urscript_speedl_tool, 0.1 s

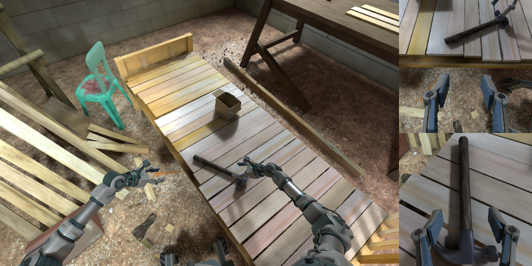R 209 984 442, -64 69 34, 46 0 89, 70. L -194 839 353, 62 67 41, 55 1 -84, 50. Base. Head -13 54. Camera 1529, 0 82 58, 100 0 0

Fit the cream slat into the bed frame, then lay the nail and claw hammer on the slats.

speedl(in_tool([0.161, 0.022, -0.117, 0.00, 0.00, 0.00]), a=5) # right
rq_move(70) # right
speedl(in_tool([0.000, 0.000, 0.000, 0.00, 0.00, 0.00]), a=5) # left
rq_move(122) # left
set_base([0.000, 0.000, 0.00])
set_head([0.00, 0.00])
